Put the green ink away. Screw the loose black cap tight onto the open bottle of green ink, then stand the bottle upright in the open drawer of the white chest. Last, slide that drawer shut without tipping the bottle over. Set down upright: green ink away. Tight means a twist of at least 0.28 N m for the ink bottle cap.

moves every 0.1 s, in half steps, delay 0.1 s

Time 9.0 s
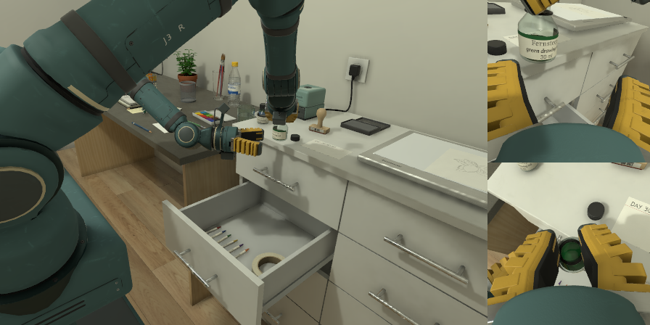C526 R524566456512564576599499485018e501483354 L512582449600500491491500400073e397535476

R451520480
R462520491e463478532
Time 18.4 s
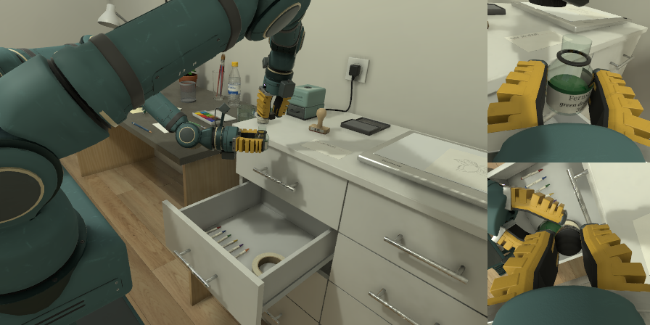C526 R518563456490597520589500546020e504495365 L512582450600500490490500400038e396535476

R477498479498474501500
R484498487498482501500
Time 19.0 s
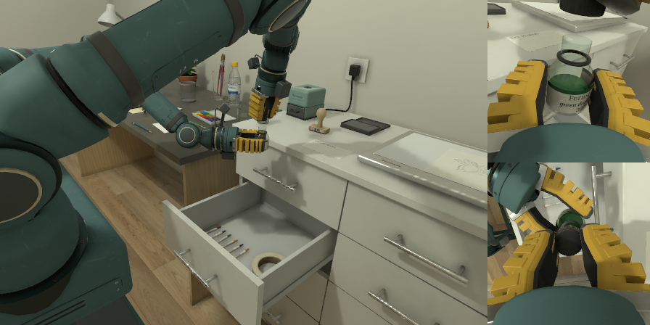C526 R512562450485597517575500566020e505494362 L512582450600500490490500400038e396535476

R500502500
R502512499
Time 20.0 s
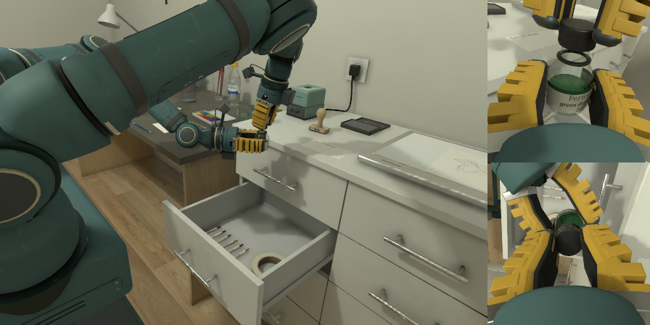C526 R513568450480597509541500591020e508501365 L512582450600500490490500400038e396535476

R496500500500406500500
R497502499500406500500e494534528
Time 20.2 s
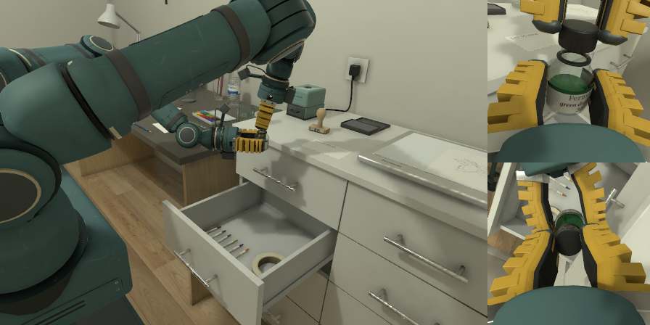C526 R513568450478598502509500600020e507505368 L512582450600500490490500400038e396535476

R499502498500406500500
R502502499500404500500
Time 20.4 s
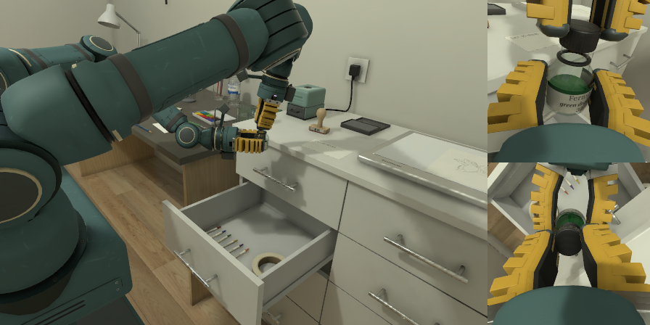C526 R513568450478598495476500597020e507508371 L512582450600500490490500400038e396535476

R501502502500410500500
R499502503500428500500
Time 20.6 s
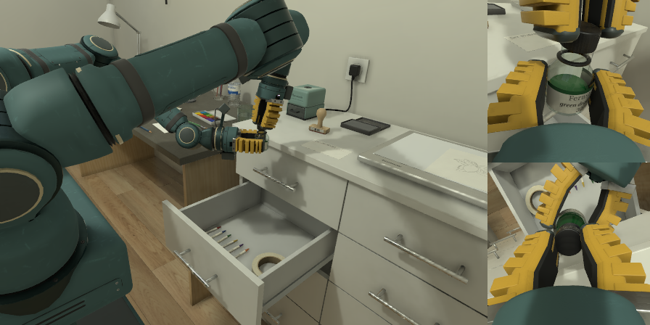C526 R513568450481597488445500583020e505511374 L512582450600500490490500400038e396535476

R498502501500450500500
R500506500500474500500
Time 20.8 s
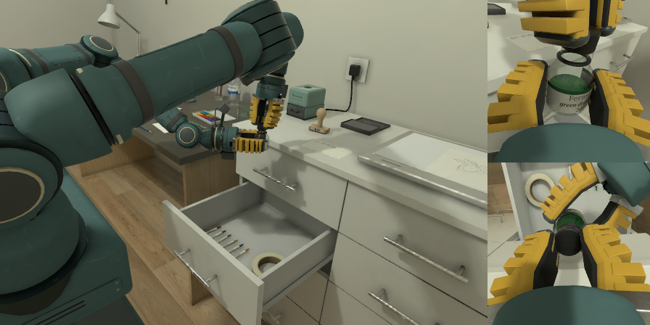C526 R513569451485597483424500565020e504512376 L512582450600500490490500400038e397535476

R498510501
R500510500
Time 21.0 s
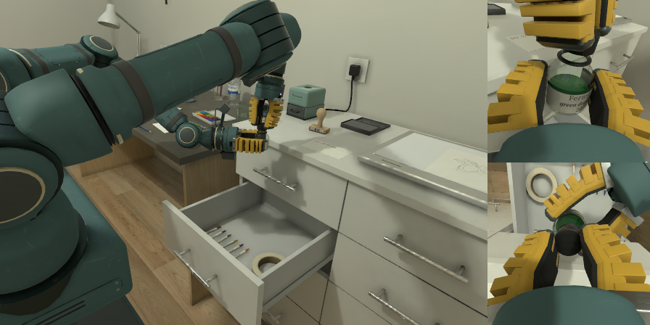C526 R513569451487597482418500557020e503512377 L512582450600500490490500400038e397535476

hold
R499506498
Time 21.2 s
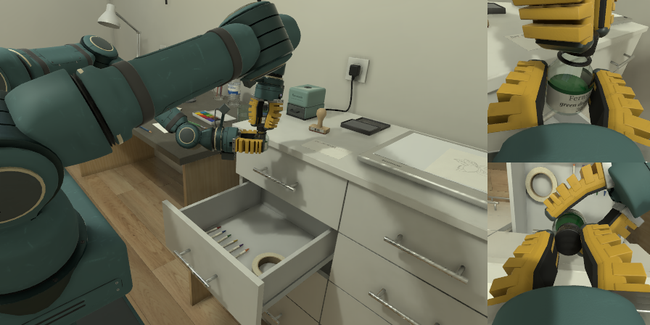C526 R513569451487597482417500556020e503513377 L512583450600500490490500400038e396535476

hold
R499506498500502500500
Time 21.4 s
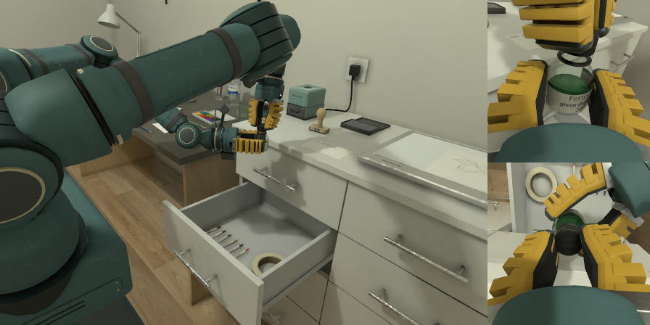C526 R513569451487597482417500556020e503513377 L512583450600500490490500400038e397535476

R499506498500516500500
R499506498500532500500
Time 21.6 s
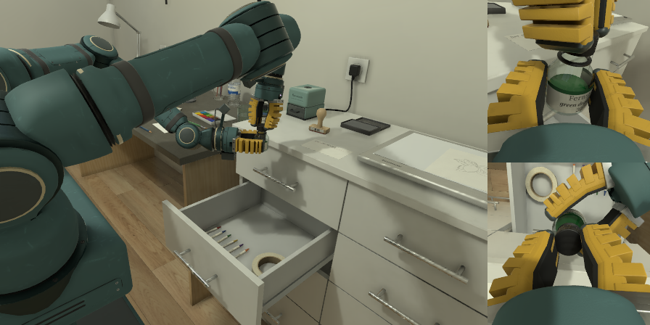C526 R513569451487597482417500556020e503512377 L512583450600500490490500400038e396535476

R499506498500552500500
R499506498500566500500
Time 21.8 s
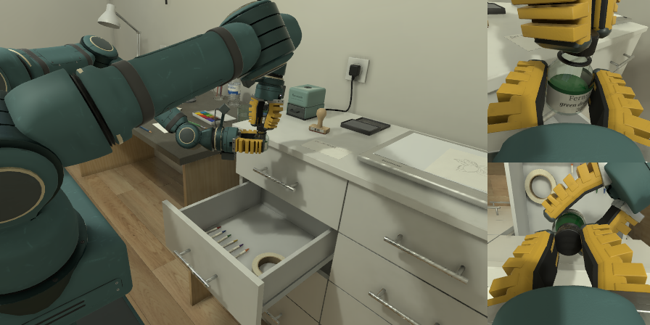C526 R513569451485597483423500564020e504512376 L512583450599500490490500401038e396535476

R501506497498580501500
R499506498498590501500e517490472
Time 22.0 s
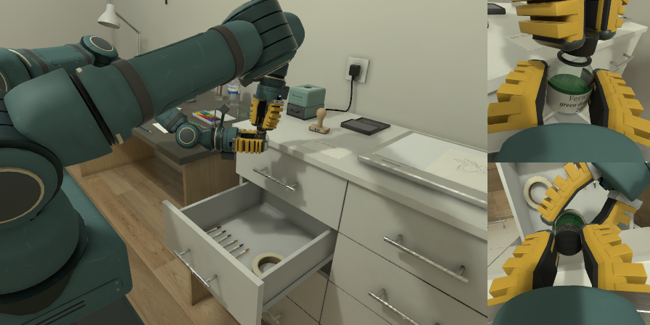C526 R513569451482598487439499579020e505511375 L512583450599500490490500401038e396535476

R499506498500592500500
R499506498500596500500
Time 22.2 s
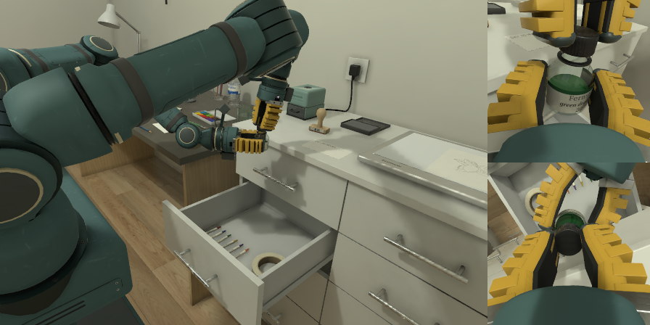C526 R513569451479597491457500590020e506510372 L512583450599500490490500401038e396535476

R499506498500596500500
R497506499498596501500
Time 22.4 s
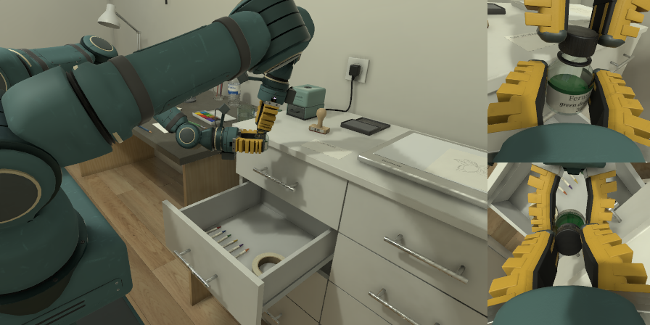C526 R513569450478597500497499600020e508507369 L512583450599500490490500401038e396535476

R497506499498596501500
R497506499500596500500e497464475
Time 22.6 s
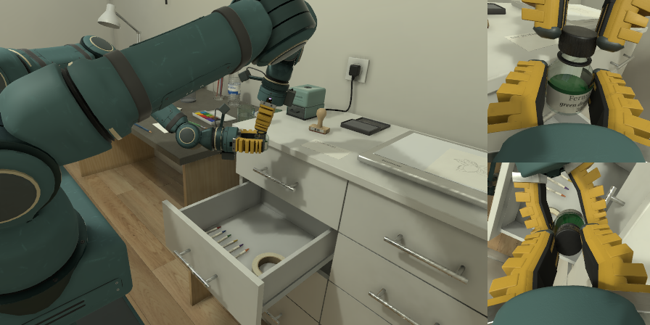C526 R513569450479597507530500595021e508504366 L512583451599500490490500401038e396535476

R497504499500596500500
R497504499500596500500
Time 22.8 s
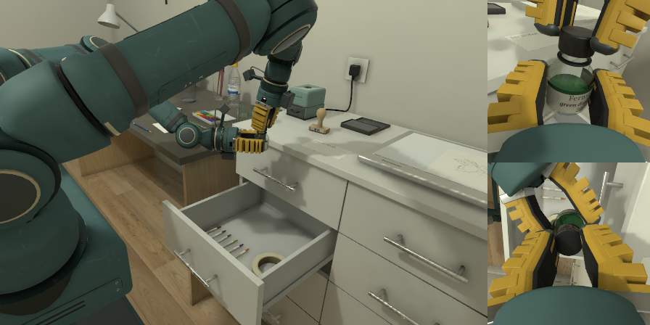C526 R513570450481597512553500585021e508500363 L512583451599500490490499401038e396535476

R498504501500596500500
R498506501500594500500
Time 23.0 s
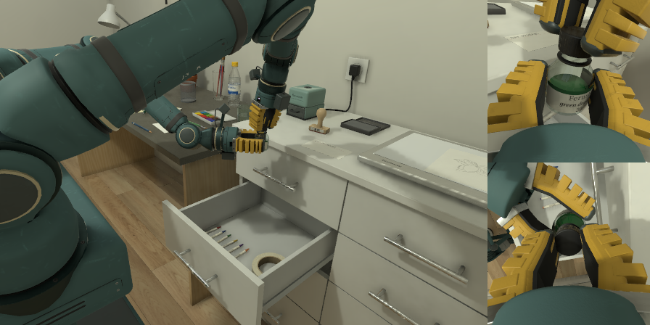C526 R513570450486597518578500563021e506495362 L512583450599500490490500401038e396535476

R498506501500596500500
R498504501501596502500
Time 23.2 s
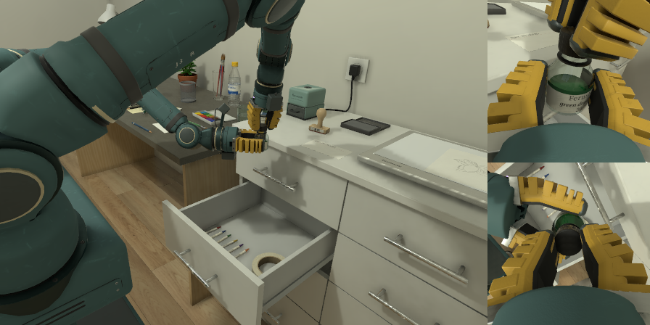C526 R513570450495597522596499527021e503490362 L512583451600500490490499400038e396535476

R498504501501598502500
R498504501500596500500
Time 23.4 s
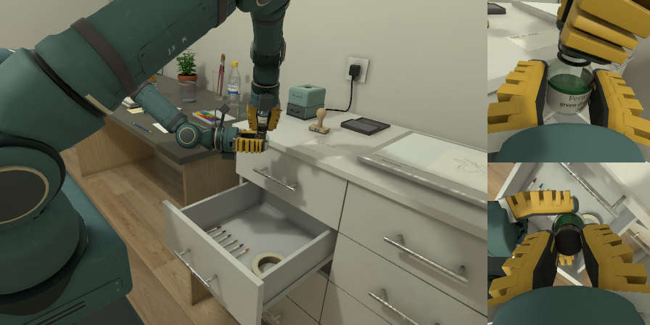C526 R512570450502597522600500494021e498486364 L512583451600500490490499400038e396535476

R498504501500594500500
R498504501500596500500e454486535
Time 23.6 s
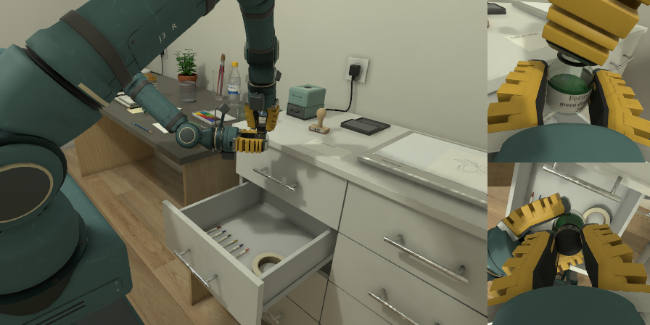C526 R512570450509597521592500462020e493482367 L512582451600500490490499400038e396535476

R501504502500596500500
R501504502501596502500
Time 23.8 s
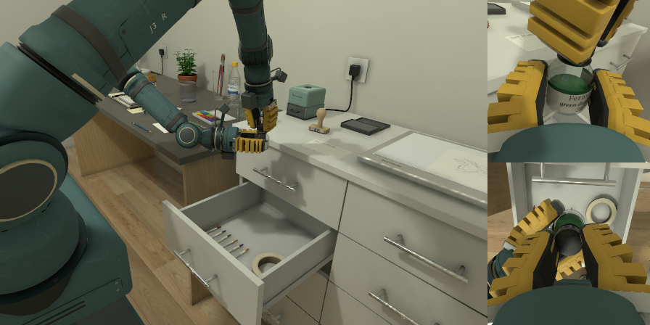C526 R512570450515597517575499434020e488480370 L512582450600500490490499400038e396535476

R501504502503596501500
R500504500500596500500
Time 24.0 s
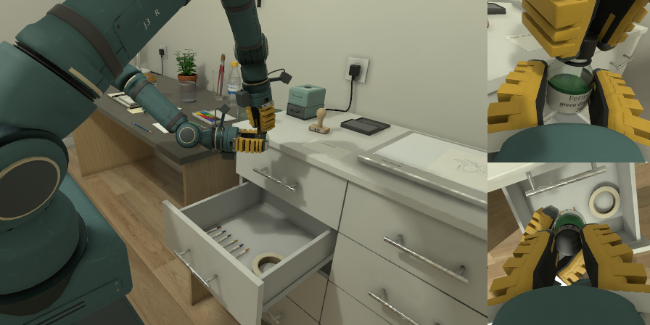C526 R512570450519597512557499417020e484480374 L512582450600500490490499400038e396535476

R501504502500596500500
R501504502500596500500
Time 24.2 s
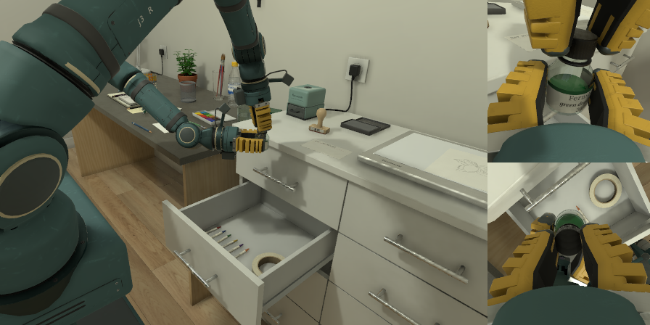C526 R512570450522597506527500404020e479481378 L512582450600500490490499400038e397535476

R501504502502592499500
R501504502502588499500
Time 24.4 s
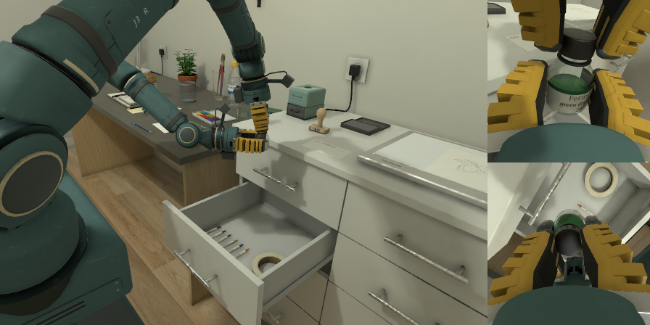C526 R512570450522598498494500400020e476482382 L512582450600500490490499400038e397535476

R501504502500580500500
R501504502500572500500
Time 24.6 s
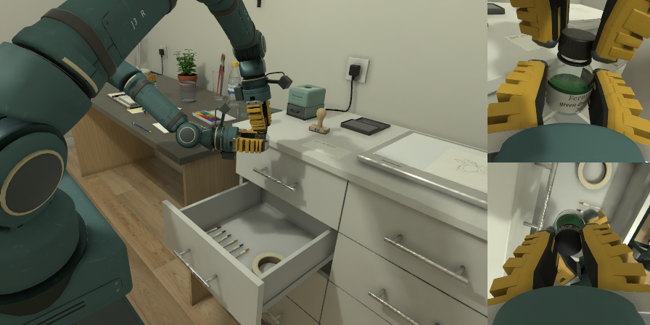C526 R512570450520597490457500410020e474485385 L512582450599500489489500401038e396535476

R500504500502564499500
R500504500502552499500
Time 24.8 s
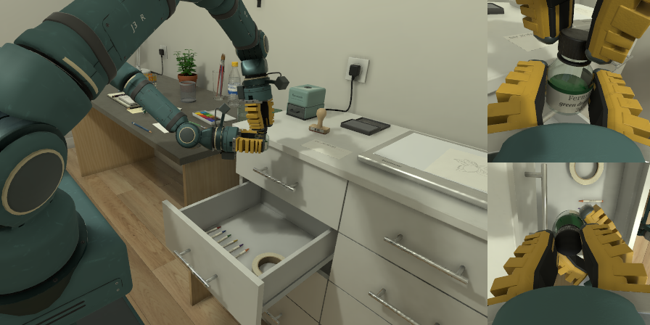C526 R512570451517597485437499422020e473487387 L512583450599500489489500401038e396535476

R500504500500534500500
hold
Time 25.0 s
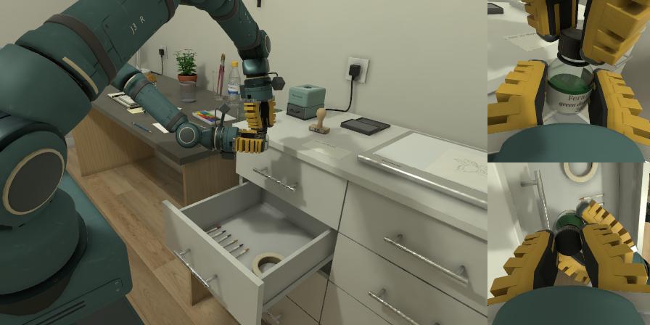C526 R512570451515597483425500434020e472488389 L512582450599500489489500401038e396535476

hold
hold
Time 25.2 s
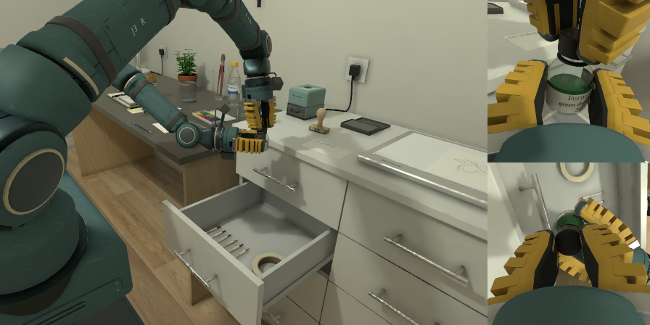C526 R512570451514597482422499438020e472489389 L512583450599500489489500401038e396535476

L500498500500496500535
R500504500
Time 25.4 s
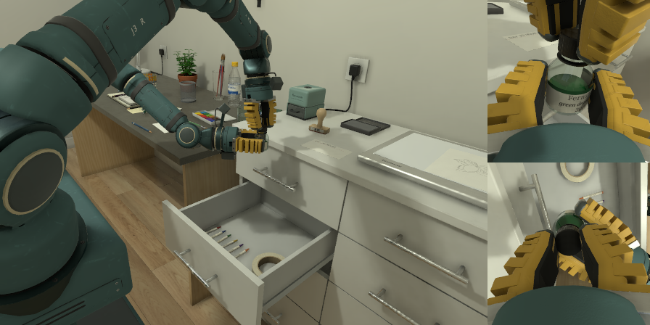C526 R512570451514597482422499438020e472489389 L512583450599500489489500401038e396535476

hold
hold
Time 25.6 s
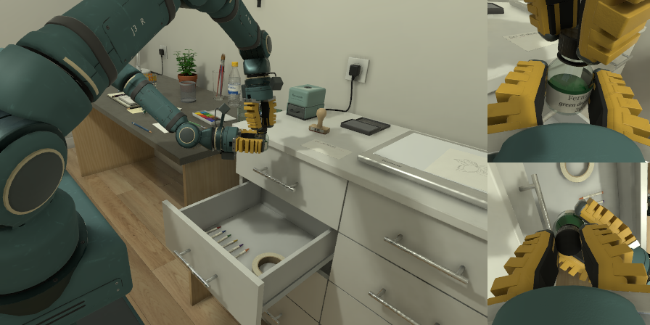C526 R512570451514597482421499438019e472489389 L512582450599500489489500401041e396535476

L500502500
hold
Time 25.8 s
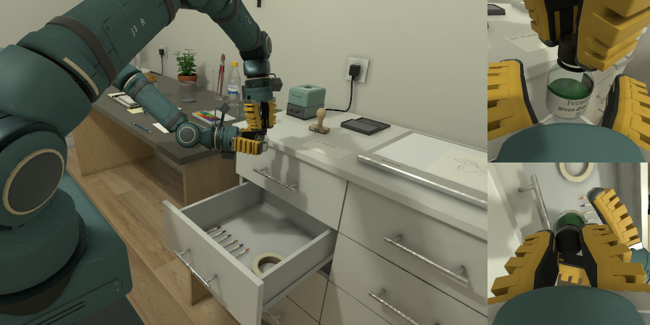C526 R512570451513597482420499440019e472489389 L512582450599500490490500401071e396535476

hold
hold
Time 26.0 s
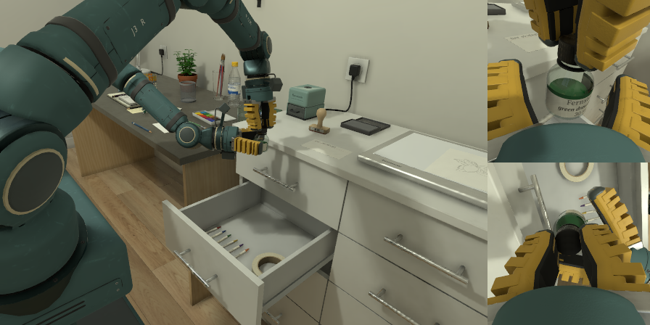C526 R512570451513597482420500440019e472489389 L512582450600500490490500400071e396535476

L484500502
L465500505
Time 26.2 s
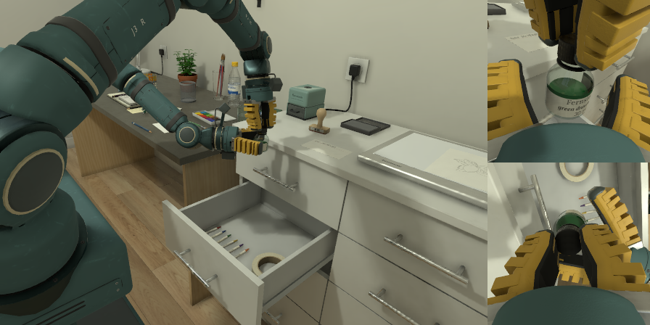C526 R512570451513597482420500440019e472489389 L512582450600500490490500400071e397535476

L440500511
R499502498 L426498518501498502500
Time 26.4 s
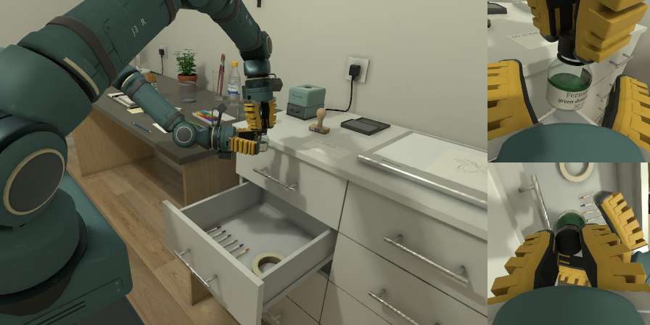C526 R512570451513597482420500440019e472489389 L509582451600500490490499400071e394534477

R493514488e505492491 L420494538500494511500
R485530474 L428486556499488520500
